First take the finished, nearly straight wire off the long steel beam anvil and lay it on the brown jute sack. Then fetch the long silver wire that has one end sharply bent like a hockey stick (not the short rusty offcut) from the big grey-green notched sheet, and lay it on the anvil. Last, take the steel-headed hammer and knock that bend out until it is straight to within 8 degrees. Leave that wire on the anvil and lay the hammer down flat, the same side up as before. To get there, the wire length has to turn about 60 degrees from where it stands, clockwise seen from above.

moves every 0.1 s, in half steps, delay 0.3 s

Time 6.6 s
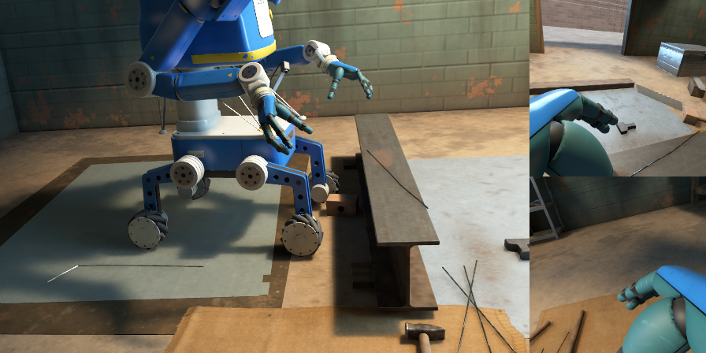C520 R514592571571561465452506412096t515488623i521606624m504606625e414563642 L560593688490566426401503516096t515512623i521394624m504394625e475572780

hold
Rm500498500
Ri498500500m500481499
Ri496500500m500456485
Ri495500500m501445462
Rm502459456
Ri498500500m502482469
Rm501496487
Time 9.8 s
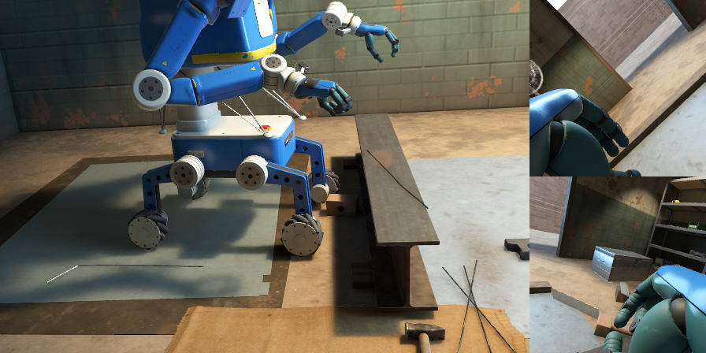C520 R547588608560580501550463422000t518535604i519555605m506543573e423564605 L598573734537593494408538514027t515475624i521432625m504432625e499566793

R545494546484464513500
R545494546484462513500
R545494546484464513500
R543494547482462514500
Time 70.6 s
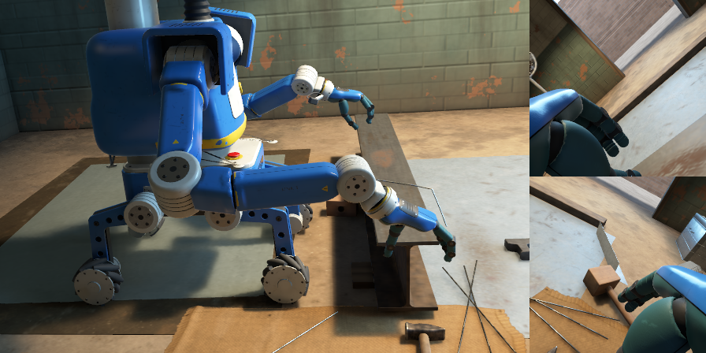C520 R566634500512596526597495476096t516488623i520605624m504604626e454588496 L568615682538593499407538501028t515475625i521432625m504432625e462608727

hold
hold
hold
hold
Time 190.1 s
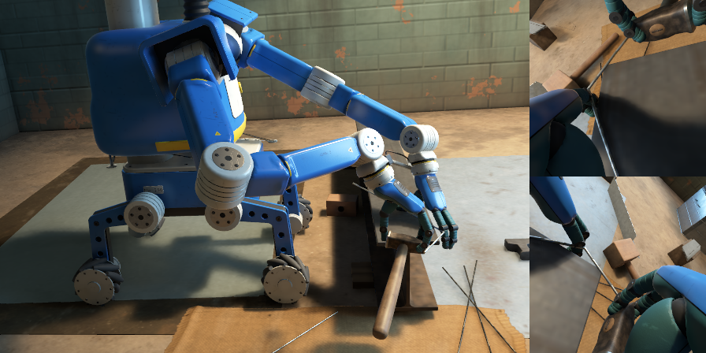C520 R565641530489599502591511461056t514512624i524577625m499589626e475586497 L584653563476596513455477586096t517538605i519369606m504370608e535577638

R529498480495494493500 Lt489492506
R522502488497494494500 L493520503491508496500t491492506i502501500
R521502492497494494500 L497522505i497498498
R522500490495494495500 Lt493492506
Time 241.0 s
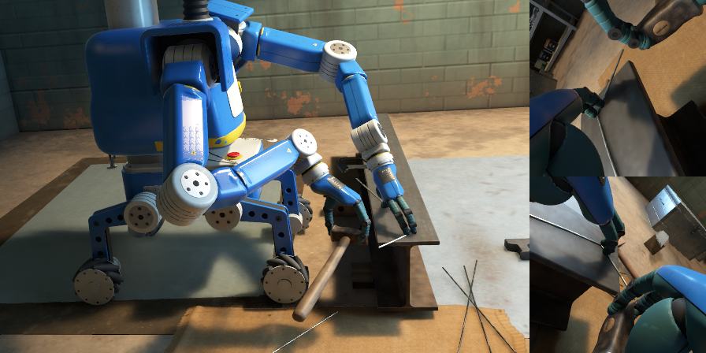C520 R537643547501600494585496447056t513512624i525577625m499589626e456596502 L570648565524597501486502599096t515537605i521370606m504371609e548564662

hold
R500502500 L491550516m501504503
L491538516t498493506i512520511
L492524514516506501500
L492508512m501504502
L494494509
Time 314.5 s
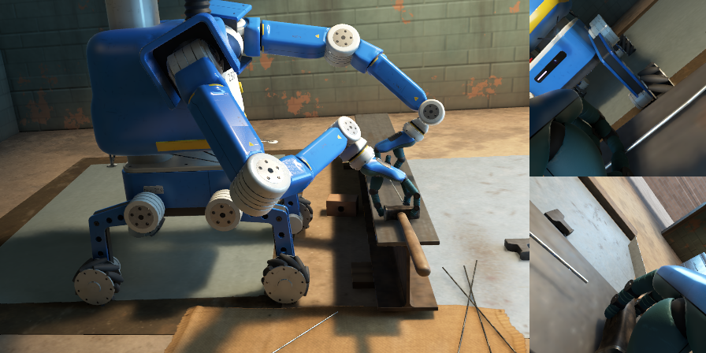C520 R568640567505599485598492482047t509520623i526571625m497593626e490596512 L577644641486599500599514503000t518461605i519448608m506455563e552553670

R500502502
R500502500e504498499 Lt501495497
R500502500e504498499
R498504500498502500500e502498500
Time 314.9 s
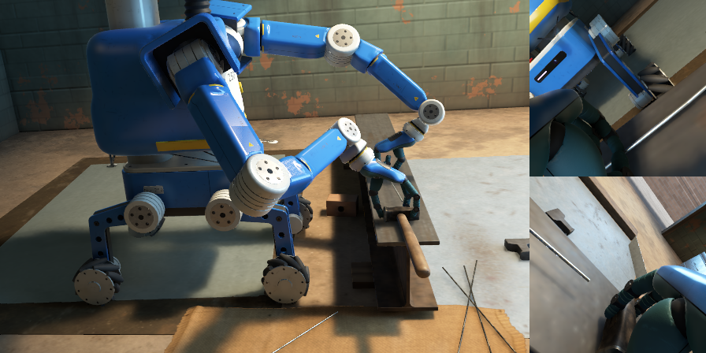C520 R568641567505599485598492482047t509520623i526571625m497593626e490597512 L577644641486599500599514503000t518461605i519448608m506455563e552553670

R498506500
R498496500498500500500
hold
hold
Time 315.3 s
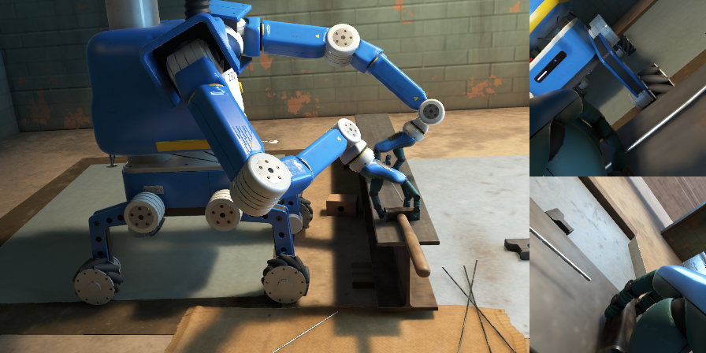C520 R568641567505599485598492482047t509520623i526571624m497593626e491596512 L577644641486599500599514503000t518461605i519448608m506455563e552553670

hold
hold
hold
R500500500
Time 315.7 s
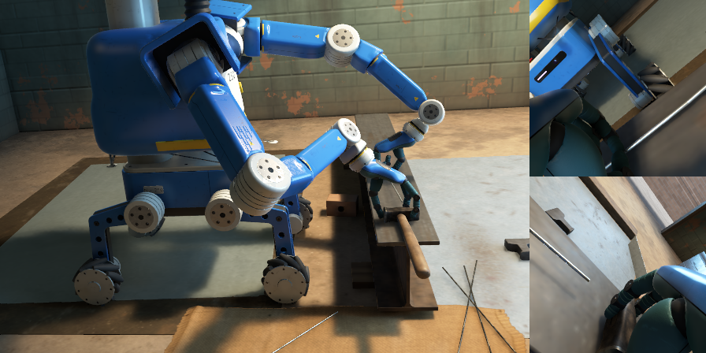C520 R568641567505599485598492482047t509520623i526570624m497593626e491596512 L577644641486599500599514503000t518461605i519448608m506455563e552553670

hold
hold
R498502502
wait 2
R500498500
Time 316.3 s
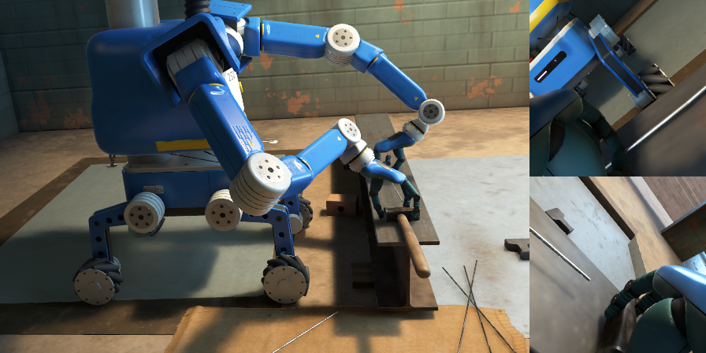C520 R568641567505599485598492482047t509520623i526570624m497593626e491596512 L577644641486599500599514503000t518461605i519448608m506455563e552553670

hold
hold
hold
R500500500t508533491i494483496m505476497
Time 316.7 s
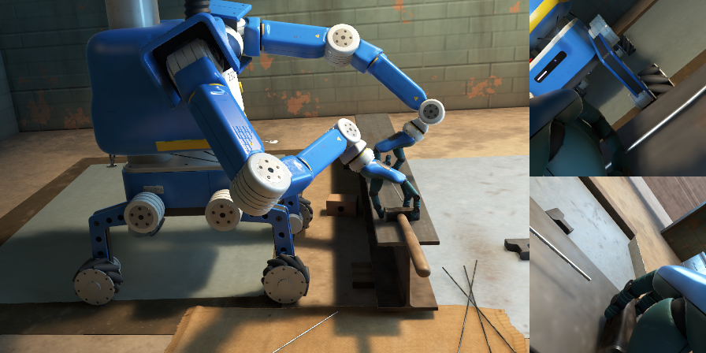C520 R568641567505599485598492482046t509520623i526570624m497593626e491596512 L577644641486599500599514503000t518461605i519448608m506455563e552553670

Rt507513500i495498501m506486499
R498500500500500500500t506486503i497522503m506503500
Rt504470499i497532500m507513499
Rt504467497i495536496m507514499
Rt502479497i494526493m506511499
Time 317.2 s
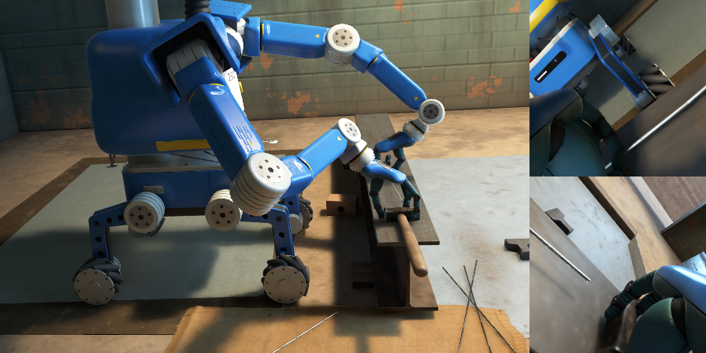C520 R568641567505599485598492482048t510519624i526571626m496593626e491596512 L577644641486599500599514503000t518461605i519448608m506455563e552553670

Ri495516494m505506499
Rt501500500m502501500
Rt500501500i498502498m500498500
Ri499499500
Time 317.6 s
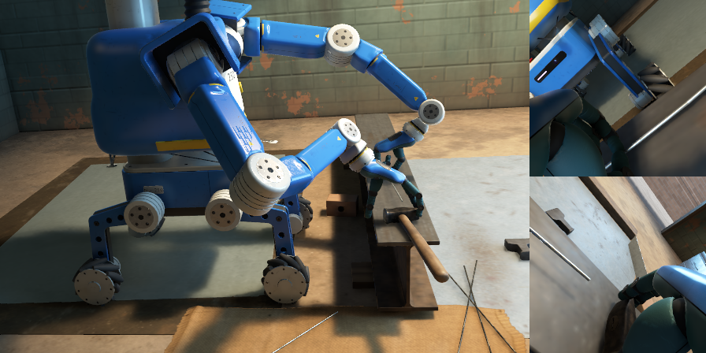C520 R568641567505599485598492482096t515487623i521610622m504609625e490596512 L577644641486599500599514503000t518461605i519448608m506455563e552553670

Ri500497501m500497500
Ri500496502
Ri501493502m500498500
Ri501491503m500498500
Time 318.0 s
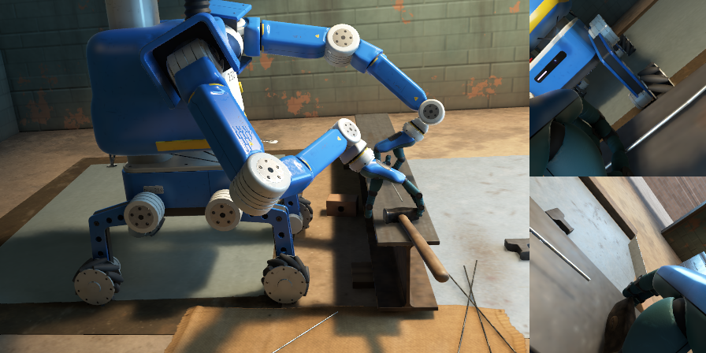C520 R568641567505599485598492482096t516488623i519614620m504608625e490596512 L577644641486599500599514503000t518461605i519448608m506455563e552553670

Ri501491503
Ri501488504m500500501
R498496500i500488504
Ri500490503
Ri499493502
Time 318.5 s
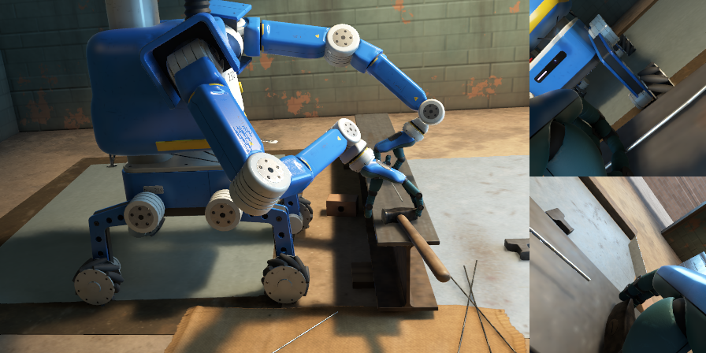C520 R568641567505599485598492482096t516488623i521606623m504606625e490596512 L577644641486599500599514503000t518461605i519448608m506455563e552553670

Ri499496500
R500500500i499498500 Li500504498
Ri499500500
Ri499499500
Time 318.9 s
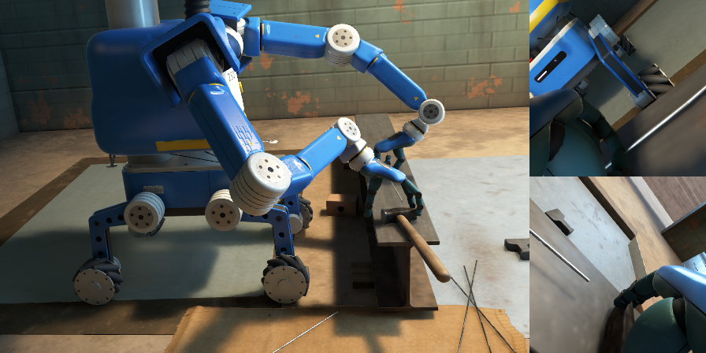C520 R568641567505599485598492482096t515488623i521595627m504606626e491596511 L577644641486599500599514503000t518461605i519448608m506455563e552553670

Ri499500500m500500499
Ri499501499
Ri499501500
Ri499500500
hold
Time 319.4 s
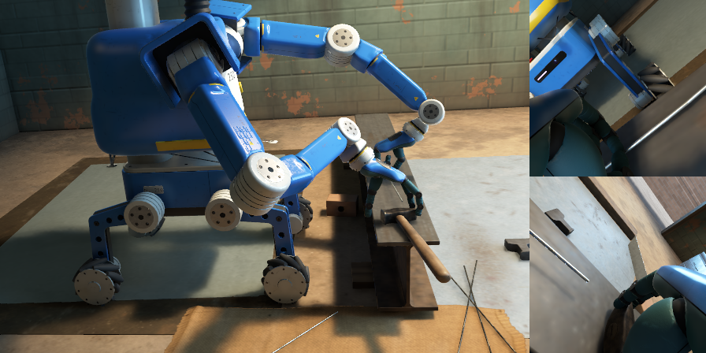C520 R568641567505599485598492482096t515488623i521594626m504606625e491596511 L577644641486599500599514503000t518461605i519448608m506455563e552553670

Ri500501500
Ri500501500
Ri500501500m500500501
Ri500501500
Ri500502499
hold
Ri500507499
Ri501509498
hold
R500502498502496502500
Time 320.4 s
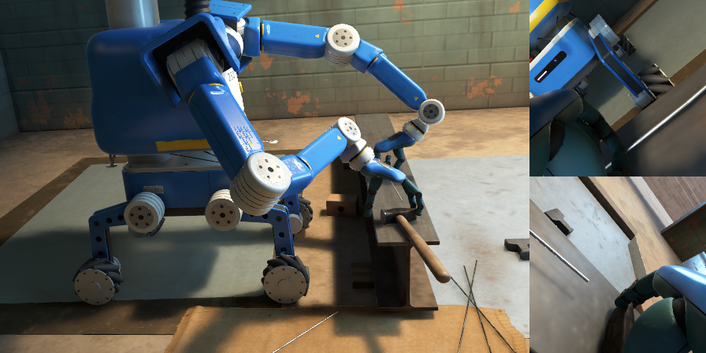C520 R568641567505599485598492482096t515488623i521597626m504607626e491596512 L577644641486599500599514503000t518461605i519448608m506455563e552553670

R499502496507490503500i500504499
R502502491511482504500
R504498487513478504500
R506498487515474505500
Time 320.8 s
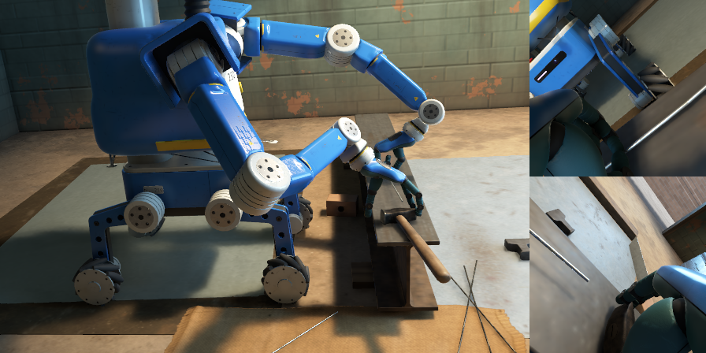C520 R568641567505599486598493484096t515488623i521601626m504606626e490596511 L577644641486599500599514503000t518461605i519448608m506455563e552553670

R504498487513476504500
R504498489511482502500
R501498494509490502500m500500499
R500498498504496501500
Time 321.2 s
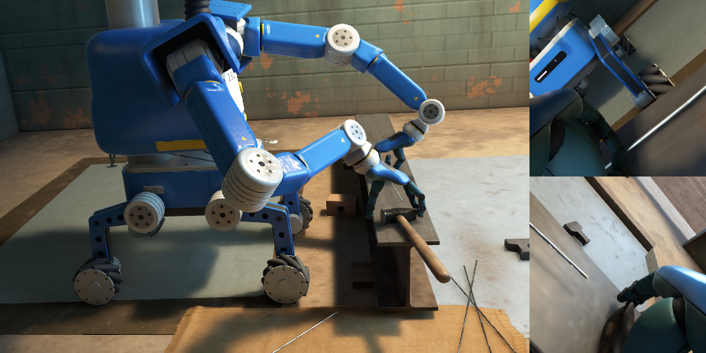C520 R568641565503600495600497498096t515488623i521605625m504606626e487592506 L577644641486599500599514503000t518461605i519448608m506455563e552553670

hold
hold
hold
Rt500511502i500491501m500491501
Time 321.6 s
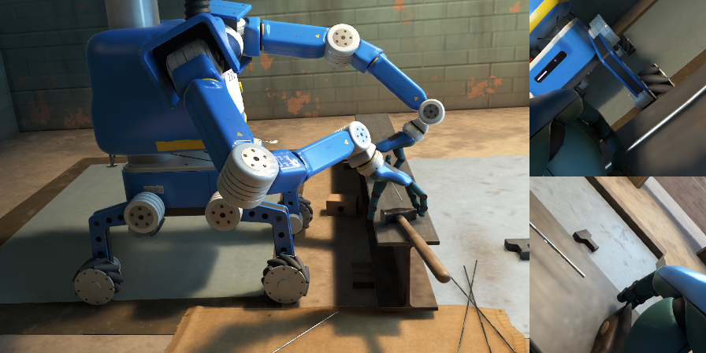C520 R569640564502600500600498505096t515488623i521605625m504606625e485588502 L577644641486599500599514503000t518461605i519448608m506455563e552553670

Ri500488501m500487501
Ri500492500m500488500
Rt500505500i500497499m500502499
Rt500503500m500501500
Rt500507501i500496501m500498500
Rt500511501i500493501m500493500
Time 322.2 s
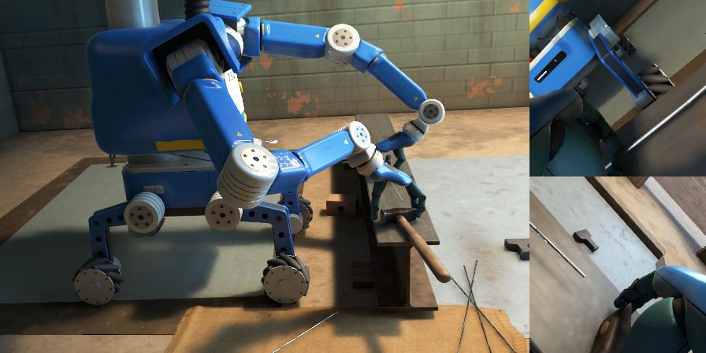C520 R569640564502600500600498505082t515498625i521594626m504596626e485588502 L577644641486599500599514503000t518461605i519448608m506455563e552553670

hold
Rt500508500i500495500
Rm501497500
Rt500506500
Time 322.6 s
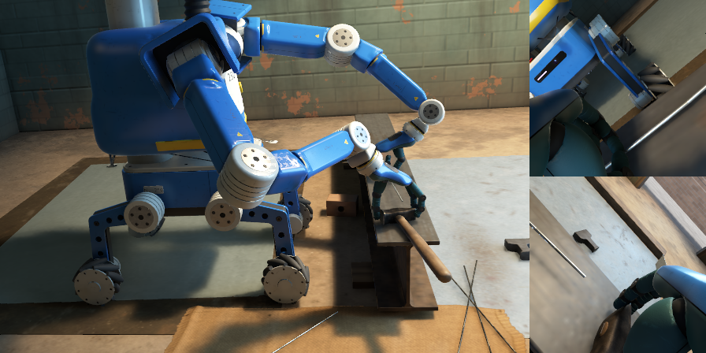C520 R569640564502600500600498505074t515504625i521591626m504595625e485588502 L577644641486599500599514503000t518461605i519448608m506455563e552553670

Rt500504500i499498500
Rt500502500i499500500m501498500
Rt500501500
Rt500512500i499493500m501495500
Rt501525498i499485500m501490500
Rt502535495i499478498m501487499
Rm501487499
Rt502535493i498479497m502483499
Rt502535492i497479496m503482498
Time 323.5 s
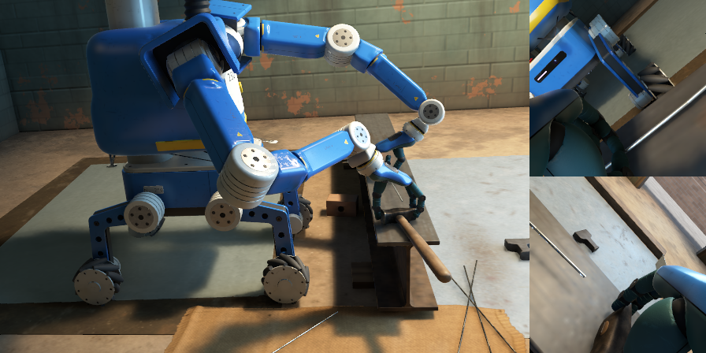C520 R569640564502600500600498505068t515507625i522586626m503593625e485588502 L577644641486599500599514503000t518461605i519448608m506455563e552553670

Rm503482498
hold
hold
R500484500 L497496486
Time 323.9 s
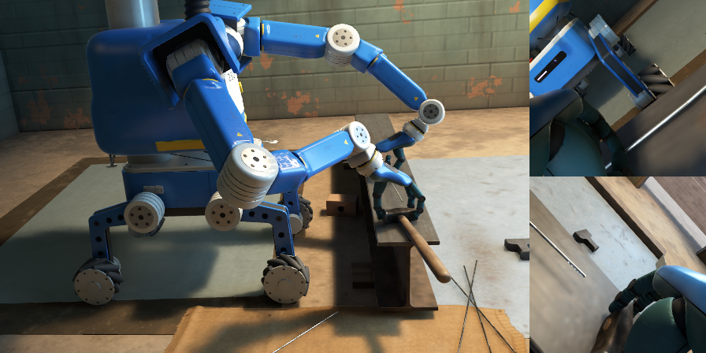C520 R569641564502600500600498504059t515512625i524581626m501592625e485588502 L577644641486599500599514503000t518461605i519448608m506455563e552553670

R500470500 L497490472
R495456495 L496490456
R487454484498500500500 L495494454
R471464463496502501500 L494500448
R455480443494506501500e454458460 L494502448
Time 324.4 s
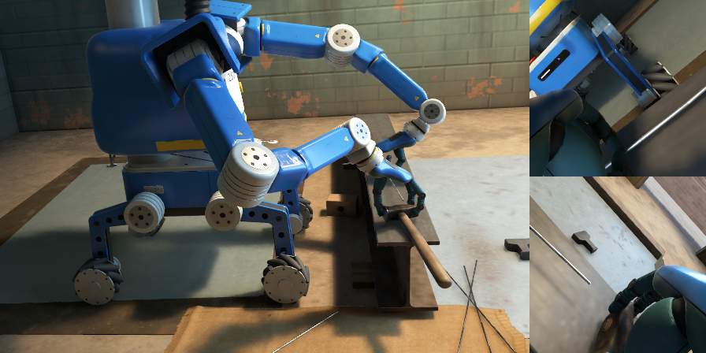C520 R569637564502600500600498504058t515512625i524580625m500591625e486587502 L577643638486599500599514503000t518461605i519448608m506455563e552553669

R442494432494508501500e437454457 L495506454
R442498428492508500500e433450460 L496508466
R442498430492506500500 L496510478
R442500428492506501500 L495514487
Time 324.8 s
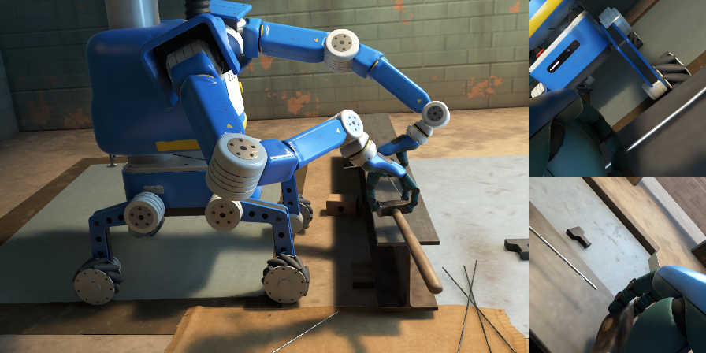C520 R562632556501600498600499502058t515512625i525580625m500591626e481581496 L577643628486599500599514503000t518461605i519448608m506455563e550556662

R440500428494508501500 L494516491
R440500428492508501500 L495514495
R442498428492508501500 L495510497
R444498431492506501500
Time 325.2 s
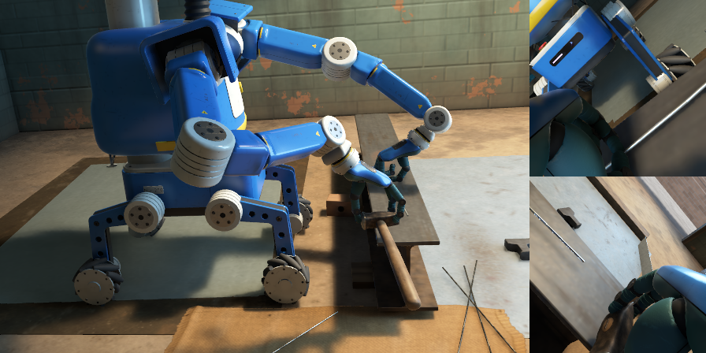C520 R551633542500600495600499498058t515512625i525580625m500591626e467571489 L576645623486599500599514503000t518461605i519448608m506455563e548561656

R455500443494506501500
R466500460494504501500 L498498502
R482498479
hold
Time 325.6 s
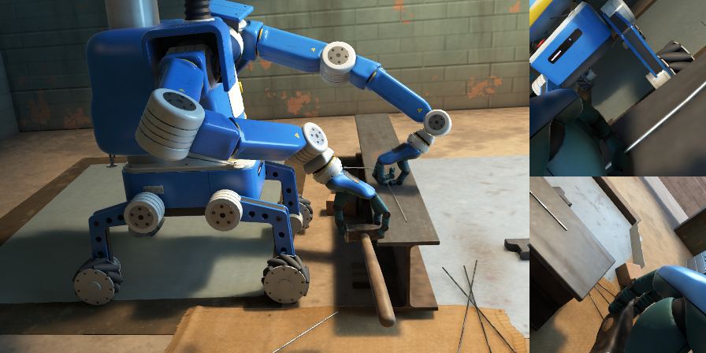C520 R540633528499600491600500493058t515512625i525580625m500591626e456556485 L576647622486599500599514503000t518461605i519448608m506455563e547563654

hold
R498496500
hold
hold
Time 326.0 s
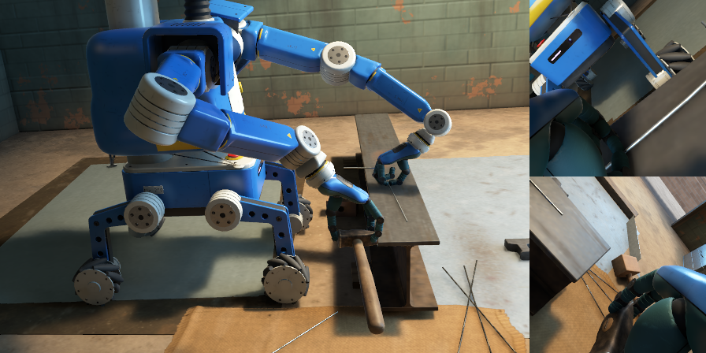C520 R537633524499599490600500492058t515512625i525580625m500591626e452549484 L576647622486599500599514503000t518461605i519448608m506455563e547563654

Lt500497498i500502499
Lt499500500i500501500
Lt500502500i500498500
Lt500505501i499495500
Lt501508502i499490500m500500502
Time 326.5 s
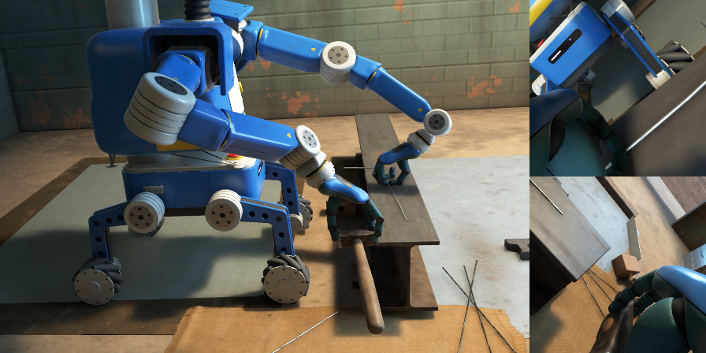C520 R537633524499599490600500492058t515512625i525580625m500591626e452549484 L576647622486599500599514503000t518462605i519448608m506455563e547563654

Lt500504501i499492500m500503504
Lm500502508
Lm500501507
Lt499501500m500499506
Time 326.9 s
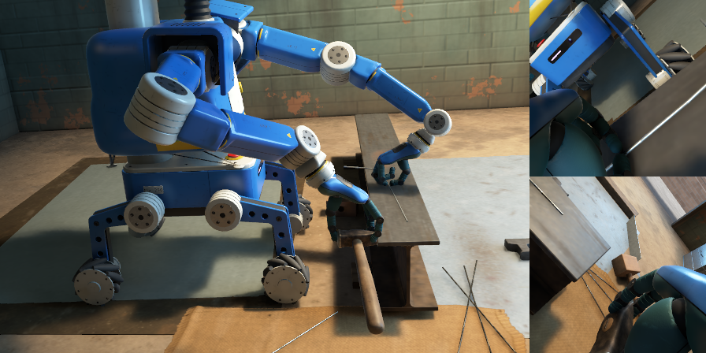C520 R537633524499599490600500492058t515512625i525580625m500591626e452549484 L576647622486599500599514503002t518466606i518443608m506455563e547563654

R500496500498500498500 Lm500500502
Lm500500502
Lm500499502
Lt500501501
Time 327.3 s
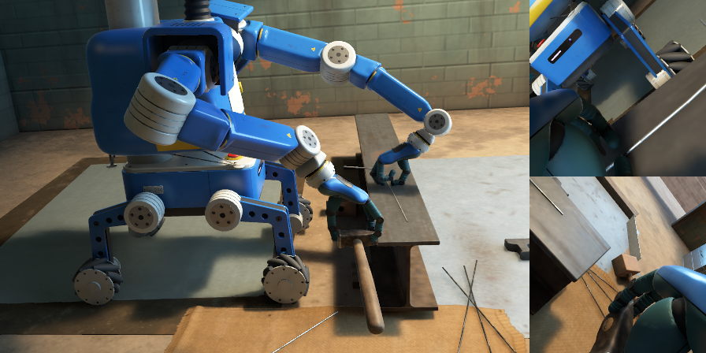C520 R537633524499599490600500492058t515512625i525580625m500591626e452549484 L576647622486599500599514503004t518467606i518438608m506457571e547563654

hold
hold
L496488503t499510501i499493500
L498474502i499494500
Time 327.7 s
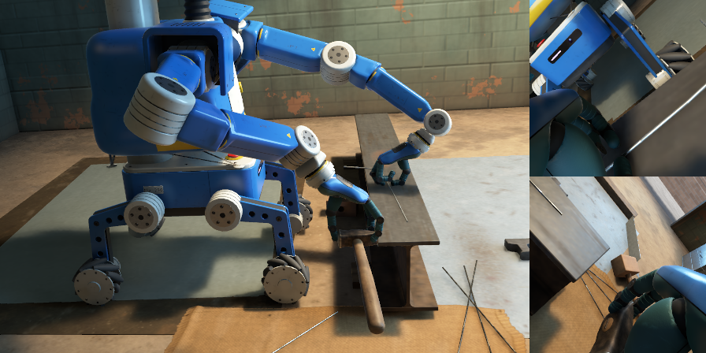C520 R537633524499599490600500492058t515512625i525580625m500591626e452549484 L576647622486599500599514503005t517467606i518438608m506457574e547563654

L499464506500494500500t498516500i498487499
L498466511500488500500t499510500
L499470514500480500500t499505500i499493500
L499474516500476500500
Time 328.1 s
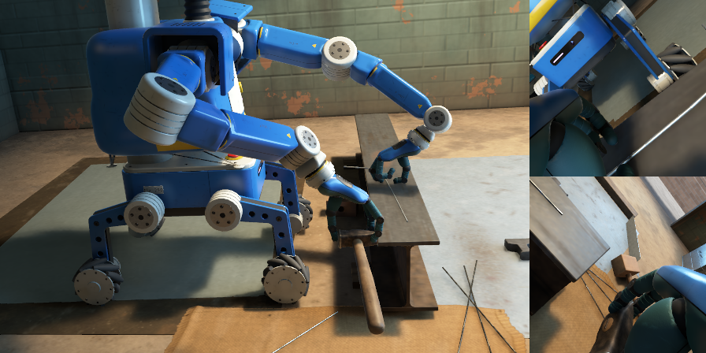C520 R537633524499599490600500492058t515512625i525580625m500591626e452549484 L576644622486599500599514503017t517476607i517432608m506456574e548560656

L499480516498478500500
L498486513498482500500
L500492508t501500500
hold
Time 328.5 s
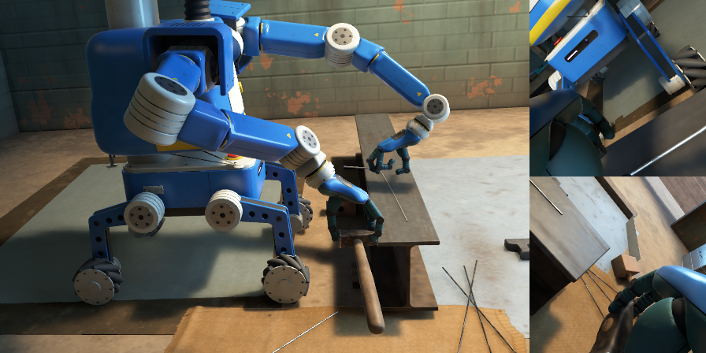C520 R537633524499599490600500492058t515512625i525580625m500591626e452549484 L576638625486599499598514516028t515483607i516424608m506456574e551552664

hold
hold
hold
hold
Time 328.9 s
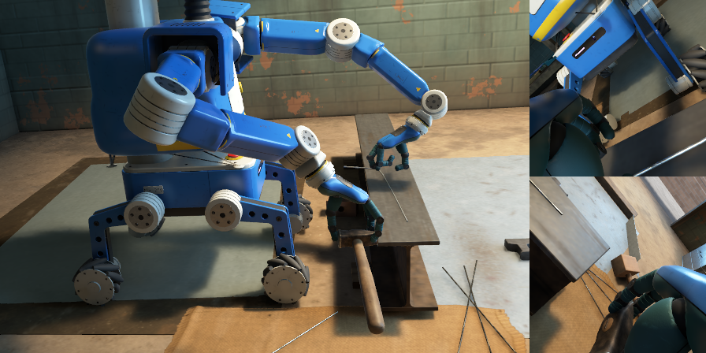C520 R537633524499599490600500492058t515512625i525580625m500591626e452549484 L576637626486599497597514522028t516483607i516424608m506456574e552549668

hold
L496502503
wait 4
Lt501501503i500496505m500500504
Lt501508512i500487514m499499520
Lt501519516i502478516m498478542
Lt497524512i504477509m498445544
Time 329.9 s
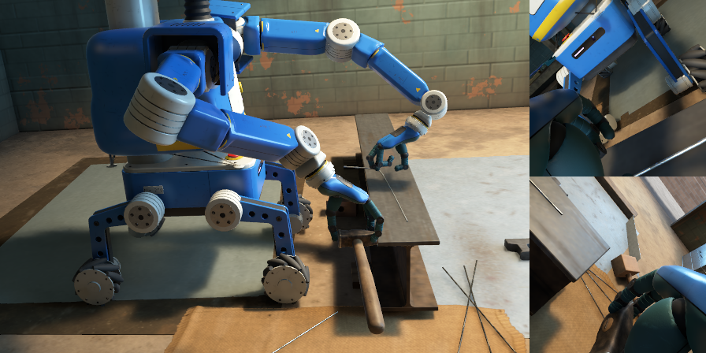C520 R537633524499599490600500492058t515512625i525580625m500591626e452549484 L576637626486599497597514522028t516483607i516424608m506456574e552549668

Lt500520504i505486502m499446528
Lt499511500i504494500m500461509
Lt499504499m500482500
hold
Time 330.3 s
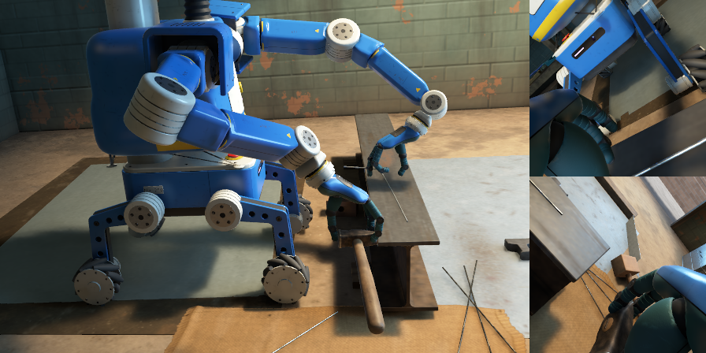C520 R537633524499599490600500492058t515512625i525580625m500591626e452549484 L576637626486599497597514522068t517501624i517400624m504435617e552549668

hold
L499498504500494500500t500489501i500506501m500507500
L500496508500486500500t500484501i500512501m500512500
L499494516500476500500t500485501i500514501m500512500
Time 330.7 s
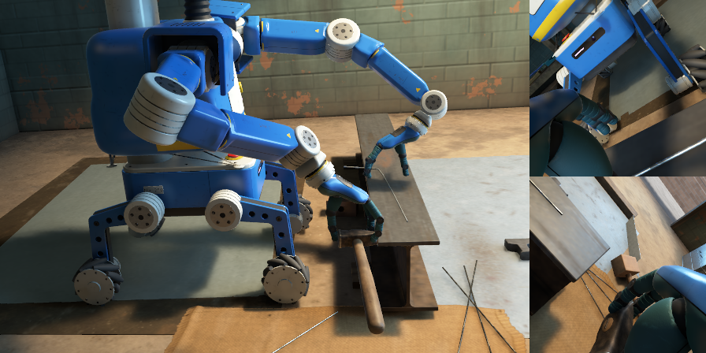C520 R537633524499599490600500492058t515512625i525580625m500591626e452549484 L576637626486599497597514522096t515512623i521394624m504395625e552549668

L500492520500468500500t500488500i500512500m500512500
L499490527500464500500t500494500i500510500m500511500e500474553
L499490527500462500500t500496500i500504500m500505500e498472553
L499490529500460498500t500498500m500499500e498472555
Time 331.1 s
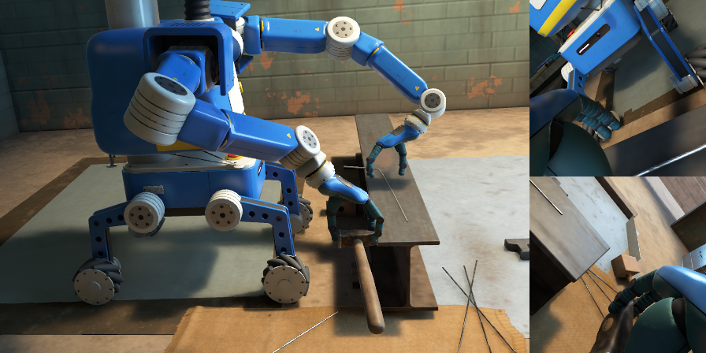C520 R537633524499599490600500492058t515512625i525580625m500591626e452549484 L576636628486599496595514530077t515497624i521406625m504405625e552548672

L499492527500458500500t500494500i500502500m500501500
L499492527498458500500t500501500i500499500m500501500
L497496525498460500500t500495500i500504500m500503500
L497496525500460500500t500502500i500501500
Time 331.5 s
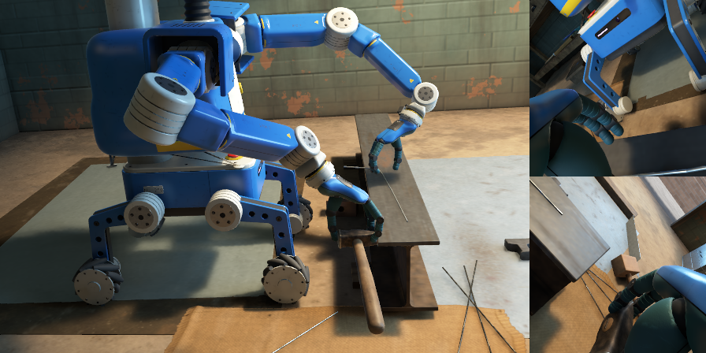C520 R537633524499599490600500492058t515512625i525580625m500591626e452549484 L576635632488599494584513552062t515491624i521414626m504413625e552542683

L497496525500458500500
L497498525500458500500t500503500
L497498525498460498500
L497498525500460498500
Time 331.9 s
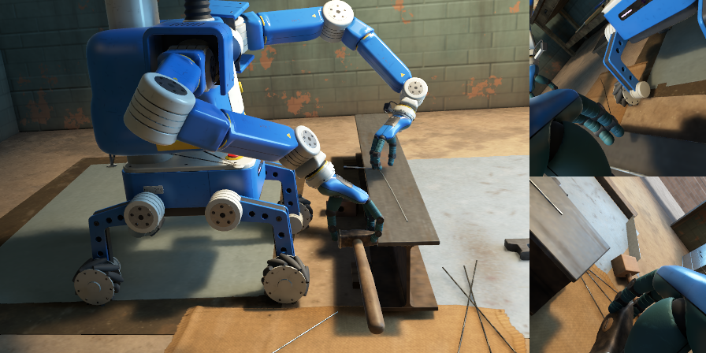C520 R537633524499599490600500492058t515512625i525580625m500591626e452549484 L576633637490599490567514573057t515488624i521416626m504415625e550537695

L497498525500460500500
L497498525500458500500
L496498523498460500500
L496498523500460500500
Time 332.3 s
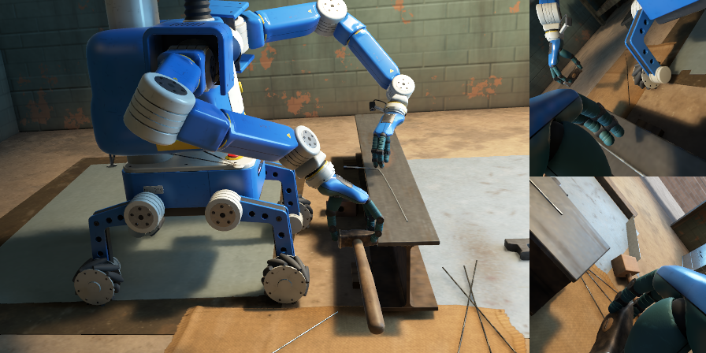C520 R537633524499599490600500492058t515512625i525580625m500591626e452549484 L576633642494599488544513589060t515490624i521416626m504415625e546534706

L496500523500460500500
L494502523500458498500
L492502524500458498500
L492502522500460498500
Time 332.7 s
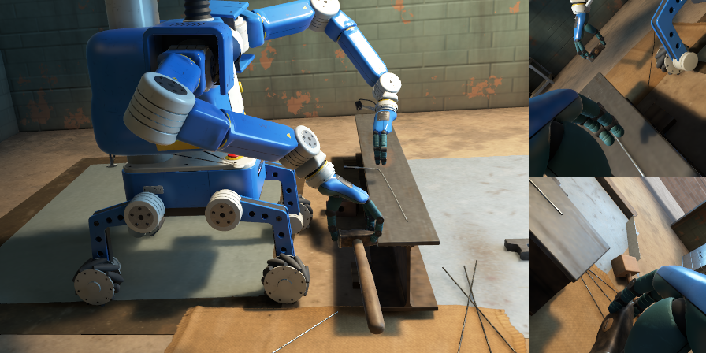C520 R537633524499599490600500492058t515512625i525580625m500591626e452549484 L575633646497599487518513597060t515490624i521416626m504415625e541531715

L494502522500460500500
L494504522498460500500
L494504522498460500500
L494504522500460498500
